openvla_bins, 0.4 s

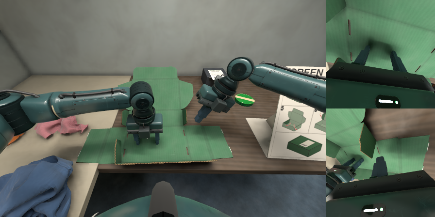R 129 37 501, -41 71 58, 91 30 28, 0. L -57 120 508, 0 74 67, 100 -3 3, 59. Base. Head 0 42. Camera 443, 0 -74 -67

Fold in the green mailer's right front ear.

140 171 74 111 144 105 0 128 128 128 128 128 128 137 128 128 128 128 128
